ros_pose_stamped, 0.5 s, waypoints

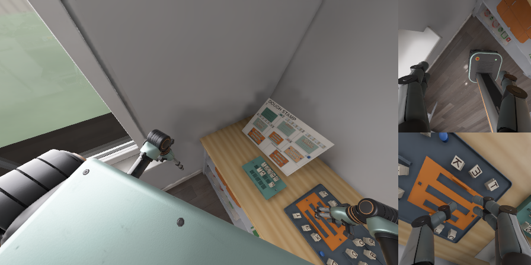R 386 -505 95, -1 1 -100, 5 100 0, 29, tips 0 -23 145, 12 22 146, -12 23 146. L 322 290 154, 0 0 -100, 0 -100 0, 126, tips 0 75 145, 12 -74 147, -12 -74 147. Base. Camera 119 27 844, 54 23 -81, 39 -92 0
right_pose: {position: {x: 0.3856, y: -0.5046, z: 0.0951}, orientation: {x: -0.026, y: -1.000, z: -0.002, w: 0.006}}
right_gripper: {position: 0.0288}
right_thumb: {thumb_x: 0.0000, thumb_y: -0.0234, thumb_z: 0.1454}
right_index: {index_x: 0.0115, index_y: 0.0222, index_z: 0.1463}
right_middle: {middle_x: -0.0115, middle_y: 0.0229, middle_z: 0.1463}
left_pose: {position: {x: 0.3217, y: 0.2898, z: 0.1541}, orientation: {x: 1.000, y: 0.000, z: -0.001, w: 0.001}}
left_gripper: {position: 0.1261}
left_thumb: {thumb_x: 0.0000, thumb_y: 0.0751, thumb_z: 0.1455}
left_index: {index_x: 0.0115, index_y: -0.0741, index_z: 0.1465}
left_middle: {middle_x: -0.0115, middle_y: -0.0741, middle_z: 0.1465}
base: {forward: 0.0000, left: 0.0000, turn_left: 0.000}

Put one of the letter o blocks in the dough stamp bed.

right_pose: {position: {x: 0.3050, y: -0.6584, z: 0.0775}, orientation: {x: -0.237, y: -0.971, z: 0.000, w: 0.000}}
right_gripper: {position: 0.0289}
right_thumb: {thumb_x: 0.0000, thumb_y: -0.0226, thumb_z: 0.1454}
right_index: {index_x: 0.0115, index_y: 0.0217, index_z: 0.1462}
right_middle: {middle_x: -0.0115, middle_y: 0.0226, middle_z: 0.1462}
left_pose: {position: {x: 0.3217, y: 0.2897, z: 0.1542}, orientation: {x: 1.000, y: 0.000, z: -0.001, w: 0.001}}
base: {forward: -0.0001, left: -0.0002, turn_left: 0.000}
